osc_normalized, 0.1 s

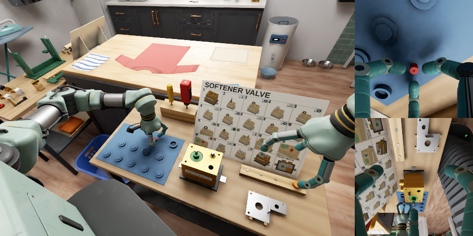R 515 -176 243, -8 26 -96, -97 20 14, 110, tips 0 -63 147, 55 31 147, -55 31 147. L 445 306 17, 0 0 -100, -13 99 0, 30, tips 0 23 133, 20 -11 132, -20 -11 132. Base. Camera 178 -125 651, 49 49 -72, 64 -76 -8

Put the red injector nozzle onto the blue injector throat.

[0.000, 0.000, 0.000, 0.000, 0.000, 0.000, -0.54, 0.000, 0.000, 0.000, 0.000, 0.000, 0.000, 0.000, 0.000, 0.000, -0.003, 0.003, -0.007, 0.000, 0.000, 0.000, 0.58, 0.000, 0.000, 0.000, 0.000, 0.000, 0.000, 0.000, 0.000, 0.000, 0.000, 0.000, 0.000]
